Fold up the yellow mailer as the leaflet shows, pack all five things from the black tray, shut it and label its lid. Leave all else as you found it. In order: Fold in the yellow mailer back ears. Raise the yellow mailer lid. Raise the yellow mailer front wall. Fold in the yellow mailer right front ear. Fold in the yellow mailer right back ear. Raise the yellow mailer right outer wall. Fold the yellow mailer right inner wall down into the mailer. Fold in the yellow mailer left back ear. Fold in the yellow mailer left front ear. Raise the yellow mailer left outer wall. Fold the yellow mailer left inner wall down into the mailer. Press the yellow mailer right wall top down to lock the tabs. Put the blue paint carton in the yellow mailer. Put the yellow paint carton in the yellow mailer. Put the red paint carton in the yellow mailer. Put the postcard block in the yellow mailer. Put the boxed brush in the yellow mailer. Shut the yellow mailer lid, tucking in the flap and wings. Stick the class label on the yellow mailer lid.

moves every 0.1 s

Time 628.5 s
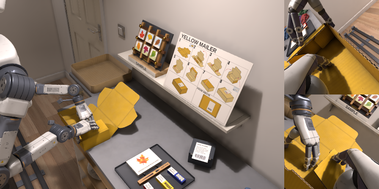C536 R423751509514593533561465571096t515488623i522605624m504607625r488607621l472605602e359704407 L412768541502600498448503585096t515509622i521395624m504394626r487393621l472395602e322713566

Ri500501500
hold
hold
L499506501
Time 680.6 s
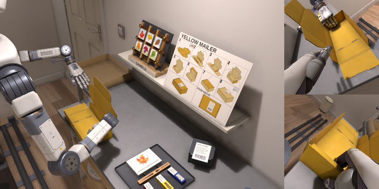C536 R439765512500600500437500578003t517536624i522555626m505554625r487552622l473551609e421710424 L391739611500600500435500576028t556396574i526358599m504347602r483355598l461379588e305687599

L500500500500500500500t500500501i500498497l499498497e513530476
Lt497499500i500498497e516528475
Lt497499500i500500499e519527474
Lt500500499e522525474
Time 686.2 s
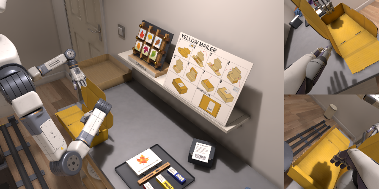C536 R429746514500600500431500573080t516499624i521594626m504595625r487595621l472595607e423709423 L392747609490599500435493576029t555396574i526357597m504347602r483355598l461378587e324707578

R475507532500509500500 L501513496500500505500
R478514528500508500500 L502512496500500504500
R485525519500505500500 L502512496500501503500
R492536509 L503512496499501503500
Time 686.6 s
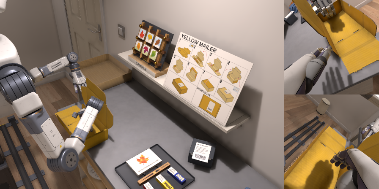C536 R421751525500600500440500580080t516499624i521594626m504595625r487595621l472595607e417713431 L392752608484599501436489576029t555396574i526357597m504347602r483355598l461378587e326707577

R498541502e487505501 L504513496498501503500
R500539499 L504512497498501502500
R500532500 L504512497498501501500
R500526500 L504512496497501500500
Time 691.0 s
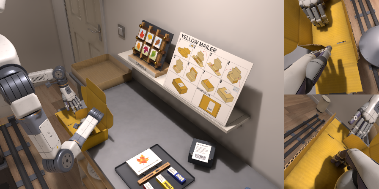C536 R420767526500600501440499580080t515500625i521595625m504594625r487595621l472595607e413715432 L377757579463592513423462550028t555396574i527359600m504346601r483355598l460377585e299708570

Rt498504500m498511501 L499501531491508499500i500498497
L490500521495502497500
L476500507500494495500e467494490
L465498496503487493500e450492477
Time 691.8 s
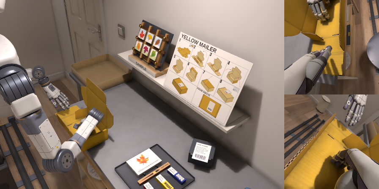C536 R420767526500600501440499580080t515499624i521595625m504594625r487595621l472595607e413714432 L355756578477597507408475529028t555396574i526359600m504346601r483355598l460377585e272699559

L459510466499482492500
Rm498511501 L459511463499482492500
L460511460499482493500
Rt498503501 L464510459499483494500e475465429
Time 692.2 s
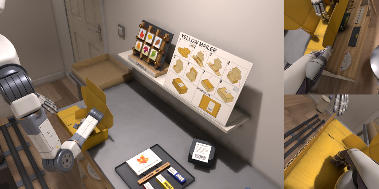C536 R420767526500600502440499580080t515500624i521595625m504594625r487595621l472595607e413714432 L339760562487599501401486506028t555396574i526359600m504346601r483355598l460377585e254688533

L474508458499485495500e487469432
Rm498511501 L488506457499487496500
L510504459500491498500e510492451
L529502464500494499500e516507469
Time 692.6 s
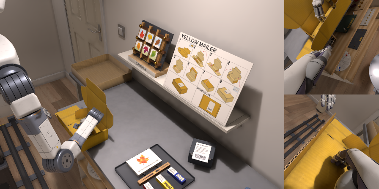C536 R420767526500600502440499580082t515499625i521595625m503598626r487595621l472595607e413714432 L336762545492600499401492489028t555396574i526359600m504346601r483355598l460377585e252679509

Rt500503500i500498501m500502500 L538502479499497500500e516520494
Rt500508501i500495501m501497500 L536502496498499502500e514527517
Rt500514501i500492501m501494500 L528501515495501507500e514535540
Rt500517501i500492501m500493501 L521497527492503512500e520539552
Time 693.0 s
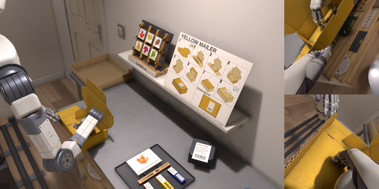C536 R420767527500600501440499580081t516499625i521592626m504597625r487595621l472595607e413715432 L348762544486599495402486489028t555396574i526359600m505347602r483355598l460377585e258688512

Rt500516501i500493501m500494501 L518494530490505514500e527540555
Rt500515501i500494501 L519492526489507514500m499499500e533537552
Rt500512500i500496500m500496500 L520491520489509514500
Rt500510500 L522490516489510513500m499499498
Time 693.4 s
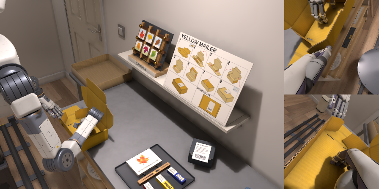C536 R420767527500600501440500580075t516503625i521591626m504596625r487595621l472595607e413715432 L354759553466593485406466502028t555396574i526359600m505348604r483355598l460377585e270703533

Rt500507500i500497500 L525490513489511512500
Rt499505500i500499500 L527492509489511510500m499498497
Rt499502500 L529494498490506508500i500497497m500500499
Rt499501500i500501500 L528496487492498506500
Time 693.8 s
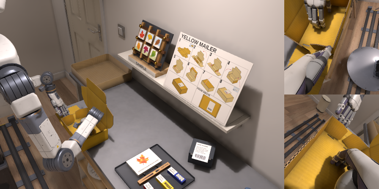C536 R420767527500600501440500580075t516503624i521591626m504595625r487595621l472595607e413715433 L364755554453585477412456517026t555396574i525359601m504351607r483355598l460377585e287711548

Rt499500500m500498500 L523498476496491504500i501496495m501497496
Rt499499500i500502500 L516499470500487503500i502497496
Rm500499501 L512499466502484502500i502498496m500495494
Rt499498500i500502500 L510500471502486501500i502498496e499501477
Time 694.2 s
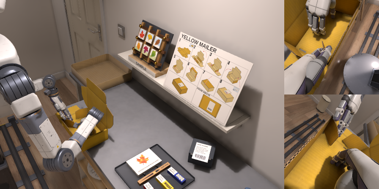C536 R420767527500600501440500580075t516503624i521591626m504595625r487595621l472595607e413715433 L370755542455583468412452501028t555396574i526356596m504350606r483355598l460377585e293715540

L503501495500497500500i502499497e495498508
L495501521498510499500
Rt499497500i500502500 L487502538498517498500i502500499m500501500
L481502538500517497500i501500500m500497496
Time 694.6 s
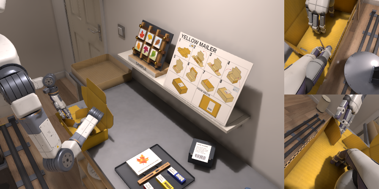C536 R420767527500600501440500580075t516503624i521591626m504594625r487595621l472595607e413715432 L366755550453584473412454512028t555396574i528355593m504352608r483355598l460377585e291713547

L474503528504509495500i501500501
L468505516507501492500i500502503
L466509504509496489500i499502504
L468511497509495486500
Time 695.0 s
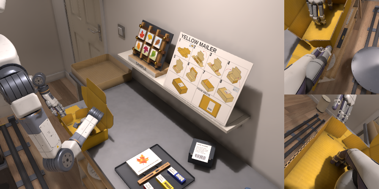C536 R420767527500600501440500580075t516503624i521592626m504594625r487595621l472595607e413715433 L354758556463591482407464509028t555396574i527356596m504350606r483355598l460377585e275705548

L471513494508496484500e449466461
L473514493508496483500e454462460
L475515493508497482500e460460464
L475516493508497482500e465459473
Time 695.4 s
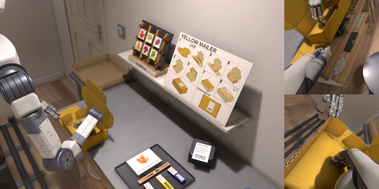C536 R420767527500600501440500580075t516503624i521592626m504594625r487595621l472595607e413714433 L344763553487599491401487502028t555396574i527357597m504350606r483355598l460377585e257691533

L475518493508497482500e469460484
L478520493508496482500m500501500e475465500
L487530490506493482500m500497496e486479518
L496538490504492484500m500496495
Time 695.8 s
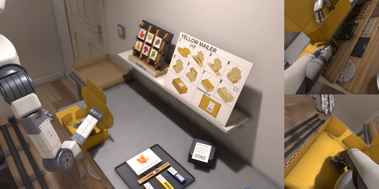C536 R420767527501600501440500580075t516503624i521592626m504595625r487595621l472595607e413715433 L337773549512599499401511495027t555396574i527357597m504351608r483355598l460377585e247677532

L500530494502493490500
L500514500
hold
L502500500
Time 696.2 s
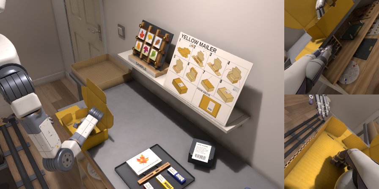C536 R420767527500600501440500580076t516503624i521592626m504594625r487595621l472595607e413714432 L337779549518598501402518491028t555396574i527357597m504350606r483355598l460377585e248678542

hold
hold
L505510500
L510518499
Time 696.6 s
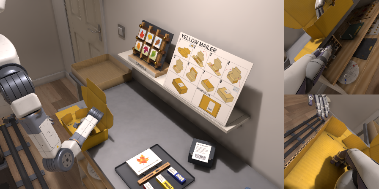C536 R420767527500600501440500580076t516503625i521592626m504594625r487595621l472595607e413714433 L338781548517598501402518491028t555396574i527357597m504350606r483355598l460377585e248679542

L518516502
L525507506
L529502508
L528500508
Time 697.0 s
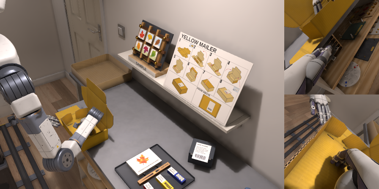C536 R420767527500600501440500580076t516503624i521592626m504594625r487595621l472595607e413714433 L347784550517598501402517491028t555396574i527357597m504350606r483355598l460377585e254687538

L519491508500501500500
L509481510500503500500e498498495
L504478516500507500500r499499499e493492518
L505481521500511500500e494489546
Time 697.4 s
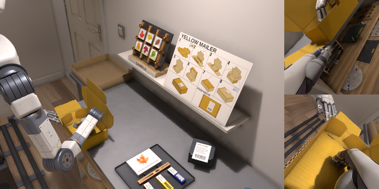C536 R420767527501600501440500580076t516503625i521593626m503595625r487595621l472595607e413715433 L350778554517599500402517498027t555396574i528358599m504350606r483356599l460377585e255689536

L509484525500516500500r498498498e500486571
R502513496499500501500 L511485526500518499500i498497497r499498498e507481582
L514484524500520499500m500495493r499498497e514480579
L516483520500520499500i499498497m501492490r500498497
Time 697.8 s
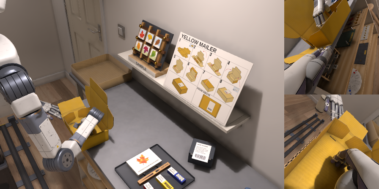C536 R421767528500600502441499580079t515499624i521594625m503592624r487595621l472595607e412715432 L354773564515599496404516522025t555396574i526356597m503355612r481357599l460377585e257683564

R499513494 L521482515499520498500i500501500m501490488
L525482512499520497500m502489485r501497496
L528483509498521495500m502487484
L530484507498521494500m503482478r502495494
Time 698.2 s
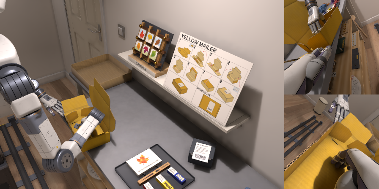C536 R421766527498600505441495580076t515499624i519592625m503589624r487595621l472595607e413714431 L360769569514599491413517546021t555396574i526357597m503363616r481358600l460377585e265682578

L533484506497521493500m504479477
L534482507496521492500m503477475r503495494
Rt500499500i502503500m501506501 L535477506494520490500m502476473
Ri502505500m501507501 L535472505492519488500m501474471r504493492
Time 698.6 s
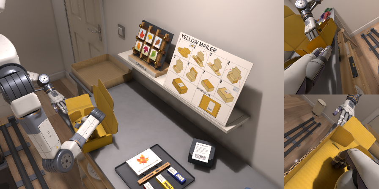C536 R421764528497600507441492580074t515500624i518589625m504589624r487595621l472595607e413714431 L369766574516597483428523566020t555396574i526357597m508365617r481362604l460377585e276688583

Rm501508501 L534465502489518487500m499472469r504491490
Ri503508501m501509502 L532461500487515486500m498470466
R503503500500500500500i504510501 L497507497502495502500m497466462r504486487
Ri504512501m500510502 L491516495506489505500m491463461r503483483
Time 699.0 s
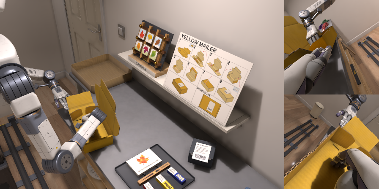C536 R422762528494599512442487580078t515499624i521594626m505592625r487595621l472595607e413714429 L371765576515597480433525570028t555396574i526357597m511349603r485354597l460377585e282691585

Ri505512499m500510501 Lm491473469r501488485
R498506500i501500500 Lm493486476r498499499
Ri499496500m499509501 Lm494486476r497501501
Ri498495500m499509501 Lm495486476r497502502
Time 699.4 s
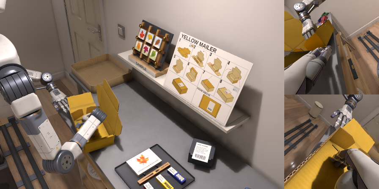C536 R422761529496599512442488580081t515499624i522598625m504592625r487595621l472595607e413714430 L370765575515597483431523569030t555396574i526357597m502344598r483352594l460377585e279689584

Ri498495500m500510501 Lm496488480r499502503
R498508498i499495500m500511501 Lm498489481r500502503
Ri499495501 L504498497m499489481
Ri500496501m501510502 L504503498m500488479
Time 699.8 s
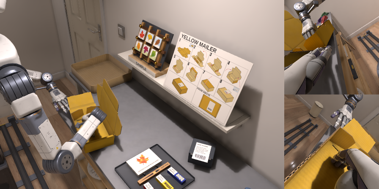C536 R422762529496599511442488581080t515499624i520595625m503593625r487595621l472595607e413714430 L370766575515597482431523569031t555396574i526357597m501343598r483355597l460377585e279689584

Ri500496501m501511502 L505509498m501489482
L505512498m501490484
L505514498m501491483
Rm501506500 L503516498
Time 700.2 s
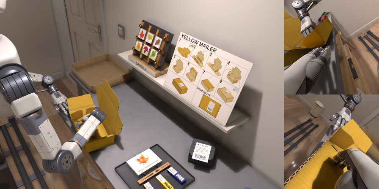C536 R422763528496599510442489580082t515499624i521592626m504601626r487595621l472595607e413714430 L371771575516597482431524569033t555396574i526357597m503338591r483355598l460377585e281692582

L502518498m501494488
Ri501500500m501501500 L501519498m501495491
Ri501501500m500499500 L497517497m501497494
Ri500502500m499498500 L487511493m501499498
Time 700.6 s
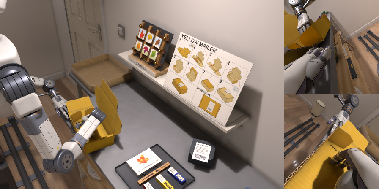C536 R422764528497600509441491580083t515499624i521592626m505602626r487595621l472595607e413714430 L371778574516597481432525568035t555396574i526357597m504335584r483355598l460377585e284696579

R500500500499500500500m499496500 L477504489m501501502
Rm499495500 L472501487m501503505
Rm500495499 L473498487m500504506
Rm500496499 L476492489m500504506
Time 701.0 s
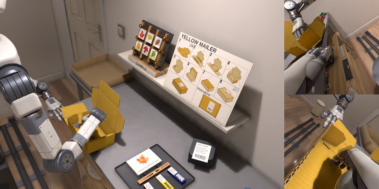C536 R422763528497600508441491580081t515499624i521594626m504596626r487595621l472595607e413714431 L360778570517597481431525568033t555396574i526357597m505339591r483355598l460377585e276693577

L482482492m500504506
L491472496500499501500m500504506
L503469503501496501500m500504507r500503503e489478514
L519476512502491502500m500505507
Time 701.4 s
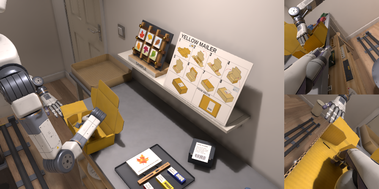C536 R422763528497600508441491580080t515499624i521594626m504595625r487595621l472595607e413714431 L358767569516597483429523566031t555396574i526357597m505343598r483357600l460377585e269685580

L532486520503487503500
L541493525503485503500r499499498
L543497526503487503500r500498497
L543502526503491502500m499500500r500496495
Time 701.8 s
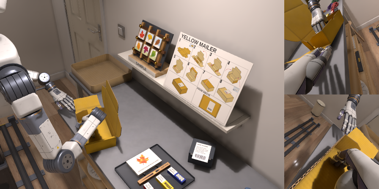C536 R422763528497600508441491580080t515499624i521594626m504595625r487595621l472595607e413714431 L374765579514598490417517553029t555396574i526357597m505347602r482358600l460377585e275687584

L543506524502497501500r500496495
L543510524501503501500
L538509521501505500500
Ri501501500 L523506512
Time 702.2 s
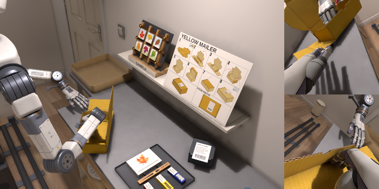C536 R422764528497600508441491581080t515499624i521594626m504595625r487595621l472595607e413714431 L390768588513599491418516555029t555396574i526357597m505346602r482354596l460377585e292696586

hold
Lr500500501
Lr500501502
hold
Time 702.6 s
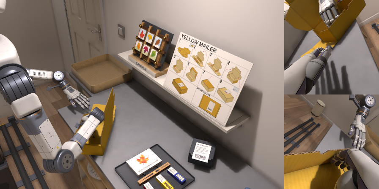C536 R422763528497600508441491580081t515499624i521594626m504595625r487595621l472595607e413714431 L390768588513599491418516556029t555396574i526357597m505346602r482355597l460377585e294697586

hold
hold
L498501500
hold
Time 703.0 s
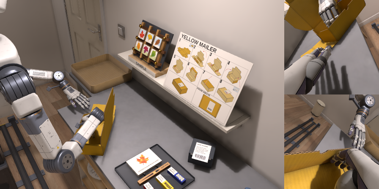C536 R422763528497600508441491580081t515499624i521595626m504595625r487595621l472595607e413714431 L390769588513599491418516556029t555396574i526357597m505346602r482355597l460377585e294697586

hold
hold
L513497504500508500500
L525494507500515501500
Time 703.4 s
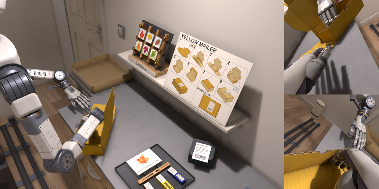C536 R422763528497600508441491580081t515499624i521595626m504595625r487595621l472595607e413714431 L392768589513599490422516561029t555396574i526357597m505346602r482355597l460377585e295697586

L533491510500519501500
L533492510501519501500
L533492510501518501500
L533493508501516501500
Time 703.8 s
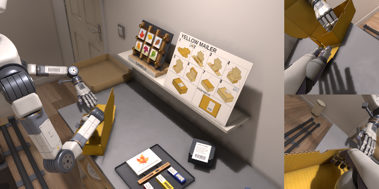C536 R422764528497600508441491580081t515499624i521595626m504595625r487595621l472595607e413714431 L405765592509599488440514579029t555396574i526357597m504346602r482355597l460377585e315698591

L537497502
L540504495500501500500
L539515491500496500500
L532523491500494500500
